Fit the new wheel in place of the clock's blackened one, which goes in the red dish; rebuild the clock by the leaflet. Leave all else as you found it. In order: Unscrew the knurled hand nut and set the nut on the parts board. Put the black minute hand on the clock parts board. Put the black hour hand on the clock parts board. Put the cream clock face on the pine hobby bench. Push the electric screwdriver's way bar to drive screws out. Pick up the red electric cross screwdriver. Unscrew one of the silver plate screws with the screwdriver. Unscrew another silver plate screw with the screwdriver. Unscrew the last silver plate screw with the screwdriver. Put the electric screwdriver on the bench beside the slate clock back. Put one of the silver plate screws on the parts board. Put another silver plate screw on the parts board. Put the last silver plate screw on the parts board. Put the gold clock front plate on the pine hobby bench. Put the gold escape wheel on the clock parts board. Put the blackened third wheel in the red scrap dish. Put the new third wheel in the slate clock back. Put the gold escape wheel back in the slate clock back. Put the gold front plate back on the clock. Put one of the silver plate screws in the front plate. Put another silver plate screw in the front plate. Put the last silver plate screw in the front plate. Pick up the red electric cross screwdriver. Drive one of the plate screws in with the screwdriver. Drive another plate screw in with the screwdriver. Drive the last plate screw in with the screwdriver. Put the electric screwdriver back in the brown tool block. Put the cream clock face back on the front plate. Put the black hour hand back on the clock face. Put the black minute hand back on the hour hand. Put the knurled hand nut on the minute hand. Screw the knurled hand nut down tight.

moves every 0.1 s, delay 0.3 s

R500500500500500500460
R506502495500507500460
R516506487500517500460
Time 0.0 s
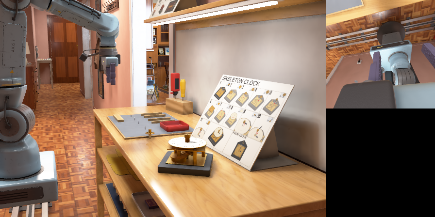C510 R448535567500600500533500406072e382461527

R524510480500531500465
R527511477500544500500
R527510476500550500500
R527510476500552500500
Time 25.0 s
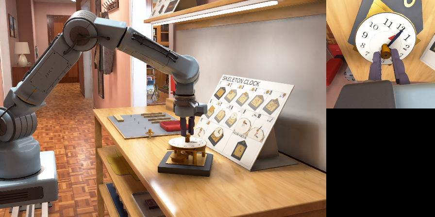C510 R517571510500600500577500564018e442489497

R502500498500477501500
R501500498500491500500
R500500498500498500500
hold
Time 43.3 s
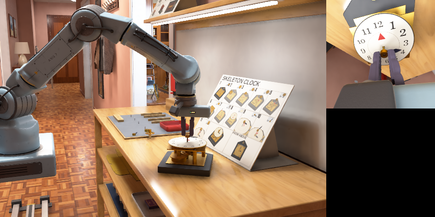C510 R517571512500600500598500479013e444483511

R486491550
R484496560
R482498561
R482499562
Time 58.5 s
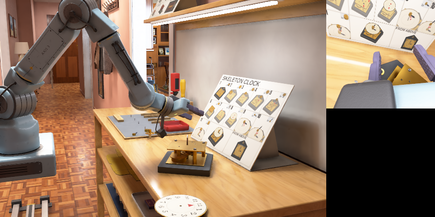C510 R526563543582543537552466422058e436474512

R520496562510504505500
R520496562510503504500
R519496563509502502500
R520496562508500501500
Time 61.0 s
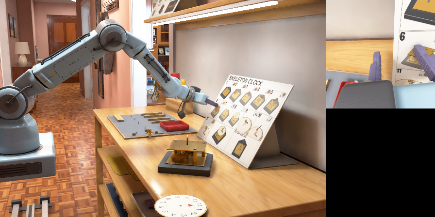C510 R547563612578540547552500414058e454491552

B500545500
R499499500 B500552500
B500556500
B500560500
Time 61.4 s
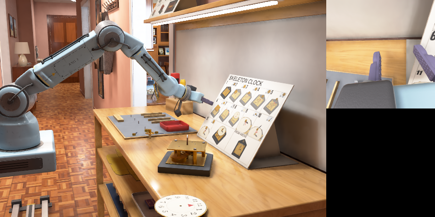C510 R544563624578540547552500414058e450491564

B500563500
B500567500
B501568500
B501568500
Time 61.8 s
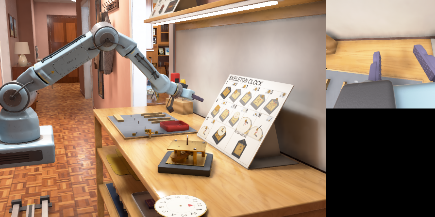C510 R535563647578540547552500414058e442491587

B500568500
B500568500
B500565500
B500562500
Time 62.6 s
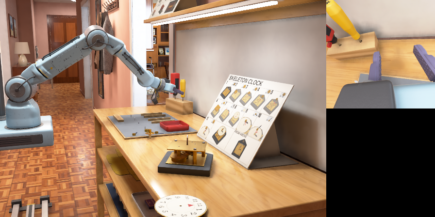C510 R516563702578540547552500414058e423491642

B500534500
B499527500
B500519500
B501511499
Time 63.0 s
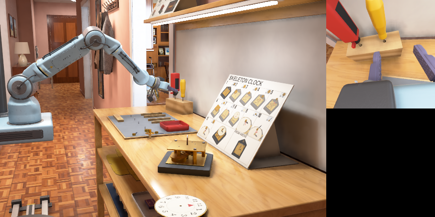C510 R510563722578540547552500414058e417491662

hold
hold
hold
hold
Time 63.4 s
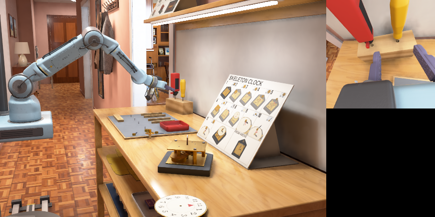C510 R507563730578540547552500414058e414491670

hold
hold
R499507508
R499514515
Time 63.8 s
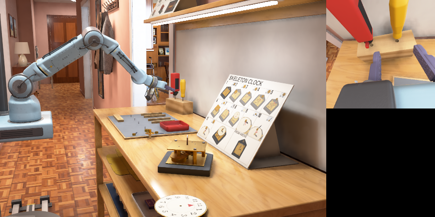C510 R507563730578540547552500414058e414491670

R499518520500501500500
R500517519
R504512517
R509506512
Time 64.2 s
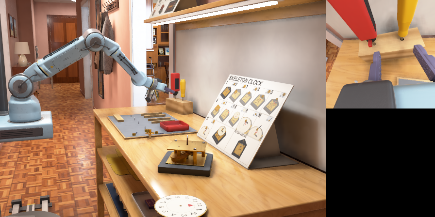C510 R507567734578540547552500414058e414493673

R510501507
R508500506
R507501505
R506500504
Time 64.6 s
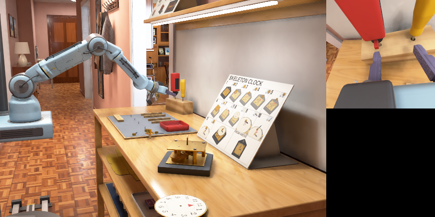C510 R509571740579540547551500414058e416499680

R505500502
R501499500
R493496497
R488491497
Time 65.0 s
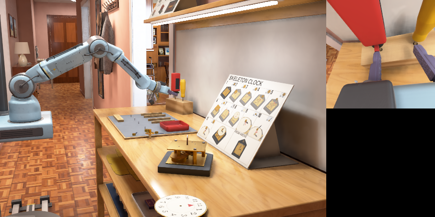C510 R512571742579540547551500414058e417502682

R488482505
R492474515
R497471520
R502476519
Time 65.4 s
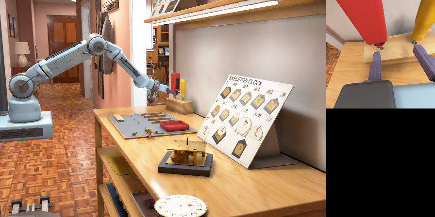C510 R509568742579540546551500414058e416499681

R511486516
R519495513
R522500510
R519500509
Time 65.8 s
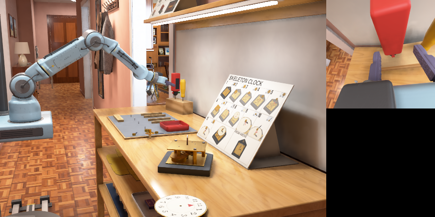C510 R508557749579540547551500414058e411493687

R510499505
hold
R500499499
hold
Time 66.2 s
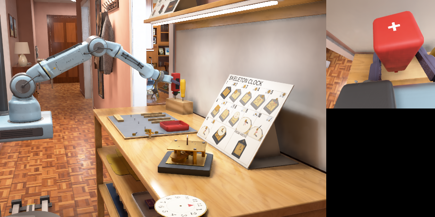C510 R517557754579540546551500414058e413501691

R501501500500500500460
R501500498500500500460
R502500497500500500460
R502500497500500500460
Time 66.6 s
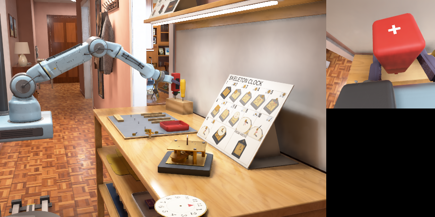C510 R517557754579540546551500414058e414502691

R501500499500500500490
R501500499500500499490
R500500499500500499490
hold
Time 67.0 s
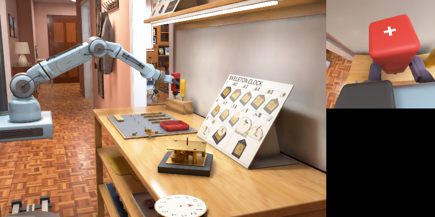C510 R518557753579541547551500414041e414502691

R501500500
hold
hold
hold
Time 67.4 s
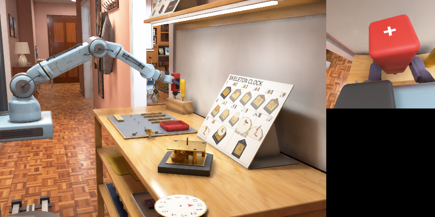C510 R518557753579540547551501414041e414502690

R500488500
R500475500
R500465500
R500465500
R500464500
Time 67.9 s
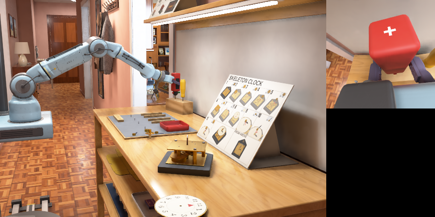C510 R518556753579541547551501414041e414501690

R499462498499501499500
R498457493499502499500
R496454485500503500500
R492462468500506500500
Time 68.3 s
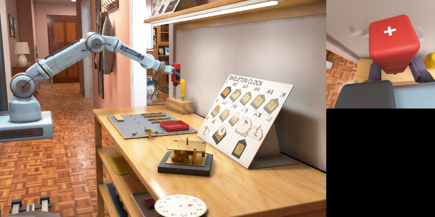C510 R518541753579540547551501414041e411495690

R489474452500509499500
R487488443500511499500
R486499438500512500500
R485504436500512500500
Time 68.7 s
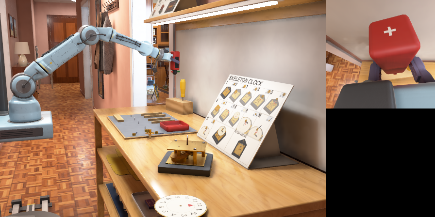C510 R516524746581540542546500411041e403485688

R486505436500513499500
R486505436500513499500
R485505436500513500500
R485504434500513500500
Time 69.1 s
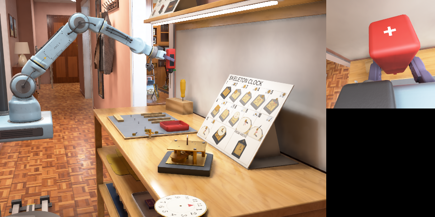C510 R510521720588539528530500405041e393472681

R485505435499513499500
R485505436499513499500
R484505435500514500500
R484504434500514500500
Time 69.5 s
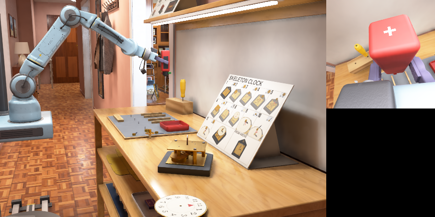C510 R504523692592539510511500401041e386465676

R484505436500513500500
R485504436500512499500
R484504435499512499500
R484504438499510500500
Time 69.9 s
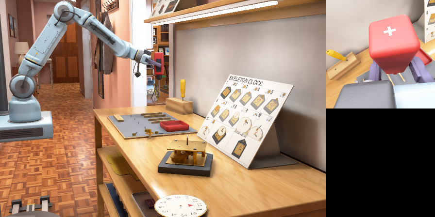C510 R497525664592538492491500400041e382461671

R485504442500507500500
R488503453500505500500
R491502468
R496500486
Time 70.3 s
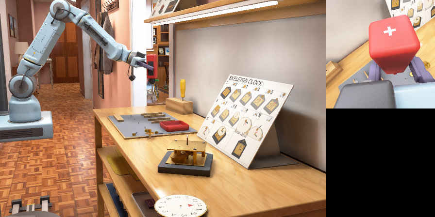C510 R490527637590537476474500403041e380459663

R498500494
R500500500
hold
hold
